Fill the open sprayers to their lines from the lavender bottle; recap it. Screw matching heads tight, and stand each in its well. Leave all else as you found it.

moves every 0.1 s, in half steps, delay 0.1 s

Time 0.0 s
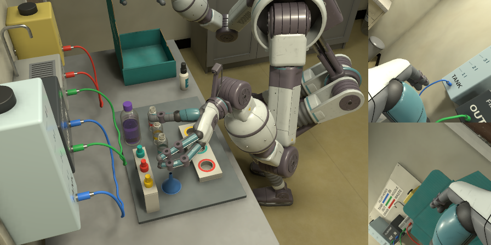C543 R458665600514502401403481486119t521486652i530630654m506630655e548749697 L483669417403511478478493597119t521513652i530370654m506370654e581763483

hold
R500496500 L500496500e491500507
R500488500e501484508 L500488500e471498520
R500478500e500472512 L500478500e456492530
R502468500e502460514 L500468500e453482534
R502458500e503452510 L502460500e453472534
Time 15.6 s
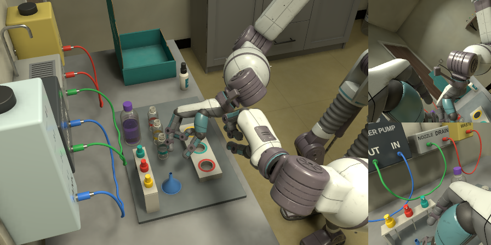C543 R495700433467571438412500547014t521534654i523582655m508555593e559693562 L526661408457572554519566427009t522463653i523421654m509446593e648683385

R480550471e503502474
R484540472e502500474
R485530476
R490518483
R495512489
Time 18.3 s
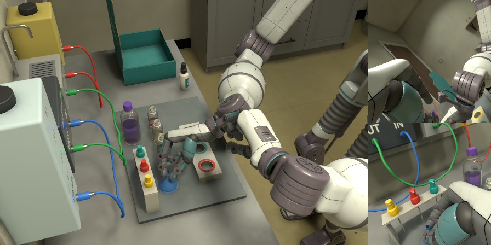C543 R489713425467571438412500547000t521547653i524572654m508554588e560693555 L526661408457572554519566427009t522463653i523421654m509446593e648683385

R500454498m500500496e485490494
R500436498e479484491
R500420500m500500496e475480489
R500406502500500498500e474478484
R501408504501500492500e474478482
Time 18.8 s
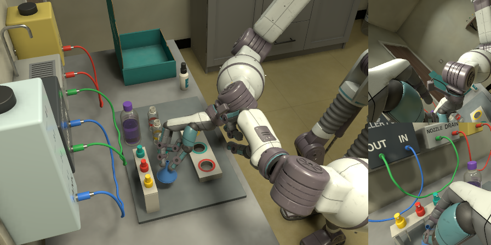C543 R489700424467571438412500547000t521547653i524572654m508554582e556691553 L526661408457572554519566427009t522463653i523421654m509446593e648683385

R503416510498500482500m500501498e474480480 L499500504497502504500
R502430518496502469500e479482479 L497498510495506509500
R500448528496502457500e483484479 L496498518491510519500
R502458533495500449500e469472492 L493494525488514529500
R503468535493500445500e450458509 L489494533485520536500
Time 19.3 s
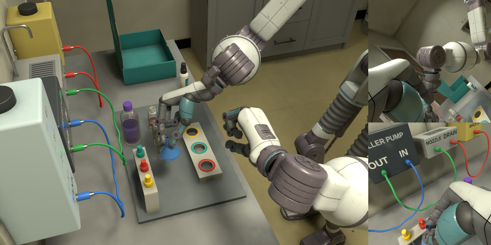C543 R490681428481575436414518547000t521547653i524572654m508555579e551686549 L526660410454571553512564425009t522463653i523421654m509446593e647684386

R503470539494502443500e438448522 L489494539482522542500
R501472538494502441500e438444524 L487492539480524544500
R501472538494500441500e444446529 L489492539480524544500
R503472539494500441500e447446531 L487492539480524544500
R503472539494500441500e453448534 L489496539482524544500
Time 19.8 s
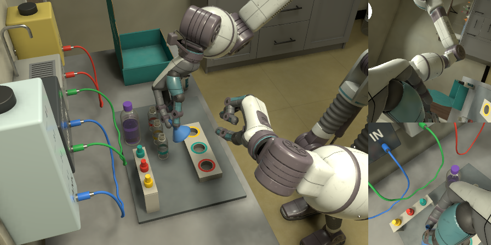C543 R492673437516571432433559546000t521547653i524572654m508555579e538675553 L522658419440560553476550416009t522463653i523421654m509446593e640687391

R503474539494500441500e457450537 L487494537482524544500
R503476539492500440500e460454539 L487494537480524544500
R505478539492500440500e464458540 L487494539480524544500
R503478537494500443500e468458540 L487492537480524544500
R503480535495500447500e472458541 L488492533482522540500
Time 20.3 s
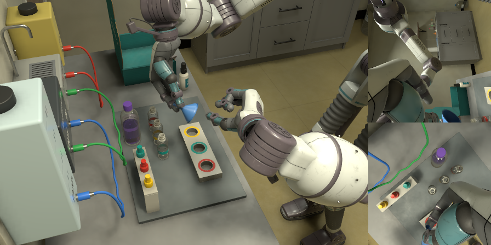C543 R495665446547551428470586541000t521547653i524572654m508555579e528663562 L519657428431545557445520419009t522463653i523421654m509446593e632688395

R504484529494500455500e477462539 L490496527486518532500
R501492520496500467500e484474530 L493498519491512521500
R500494512499500480500t503511496i501490497e489482519 L496498512494506513500
hold
L500500500
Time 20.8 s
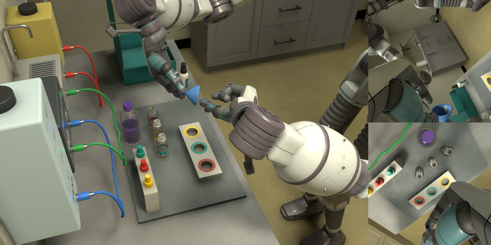C543 R497660452561530427501592538000t521547653i524572654m508555579e523656570 L516655435430534563432495426009t522463653i523421654m509446593e628688397

R500502500500500500500
hold
hold
hold
L498502502500502500500
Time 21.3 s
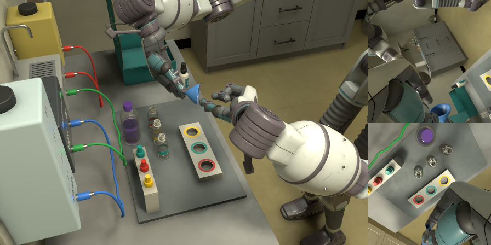C543 R497660452561529427502592538000t522548653i524572655m508555579e523655570 L516655435429533563432495427009t522463653i523421654m509446593e627688397

L494504503
L487506508500502502500
L480510513499500504500
L476512517501500504500
L473512519501500504500
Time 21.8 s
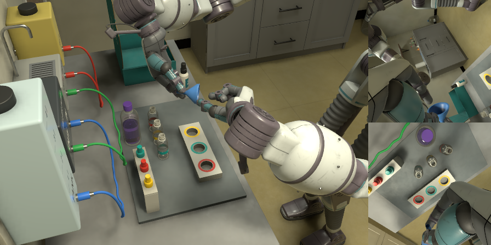C543 R497660452561529427502592538000t522548653i524572655m508555579e523655570 L514656436430533563432494427009t522463653i523421654m509446593e626688398

L473512519
L475512519500500502500
L479510517
L484506516
L488504511
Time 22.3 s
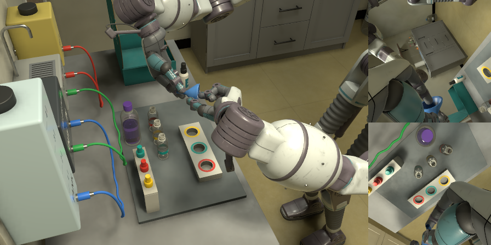C543 R497660452561529427502592538000t522548653i524572655m508555579e523655570 L507659441429530564431493428009t522463653i523421654m509446593e621689402

L493504507
hold
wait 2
Lt500497500i500502500
Lt500495500i501503500
hold
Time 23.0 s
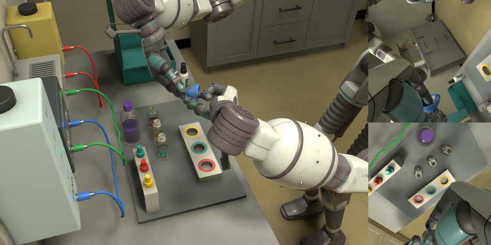C543 R497660452561529427502592538000t522548653i524572655m508555579e523655570 L506660443429530564432493427008t522462653i523421654m509446593e620690403

Lt499496500i500503500
Rt503509497 Lt500496500i500503500
hold
Lt500496500i500503500
Lt500496500i500503500
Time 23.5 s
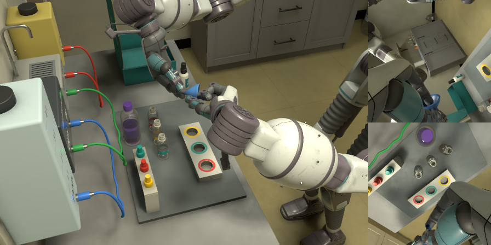C543 R497660452561529427502592538000t522547653i524572654m508555579e523655570 L506660443429530564432493427000t522456653i524426654m509446593e620690403

Lt500496500i500503500
Lt500496500i500504500
Lt500496500
Li501504500
Lt500500499i500502501
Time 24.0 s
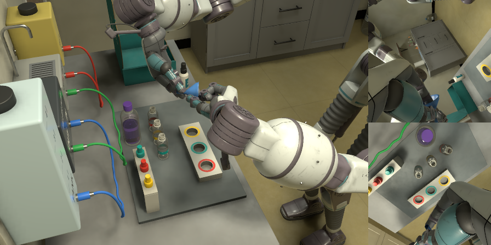C543 R497660452561529427502592538000t522547653i524572654m508555579e523655570 L506660443429530564432493427000t521451653i524430655m509446593e620690403

Lt500497499i500503499m500500499
Lt501493497i501506497m500501496
Rt501510497 Lt501491497i501507496
Lt501491497i501507497m500500496
Rt501508498i501492498 L500500500i501508498m500500496
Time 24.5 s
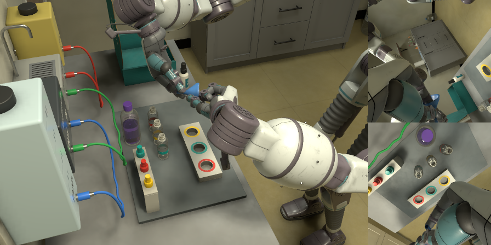C543 R497660452561529427502592538000t522547653i524572654m508555579e523655570 L506660443429530564432493427000t522449653i525432654m509446590e620690403

Rt501503499i500497499e497492506 Lm500500496
Rt501500500i500501500e494486511 Lm500500496
Rt501499500e492482515 Lt501492498m500500496
Rt501499500i500501500e492484515 Lm500500496
R497500504t501499500i500501500e490482515 Lm500500496
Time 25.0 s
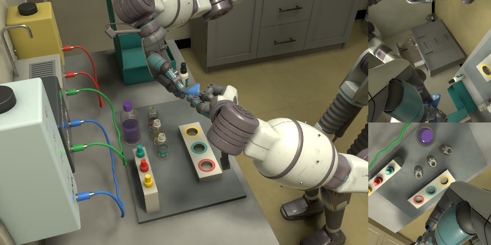C543 R497660452561529427502592538000t521546653i524574655m509555579e522653572 L506660443429530564432493427000t521449653i525432655m509446584e620689403

R493496507t501497500i500503500e490480517
R488494515t501492500i499507500m500499503e489478521 Lm500499498
R483492520t500488500i499510500m500500505e491476523
R478488525t499488500i498510500m500497507e493480521
R476488529i499506500m500499508e495482520 Li501508497m500499499
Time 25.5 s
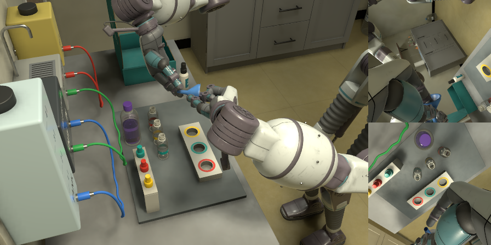C543 R495660455561529427502592538009t522538653i523580655m509555581e519648576 L506660443429530564432493427000t521449653i525432655m509445580e620689403

R478492529m500500505e495484522
R481490524m500501505e493478523
R486492516e491476519
R490494511m500500503e492478517
R497498506m500501503e497488510
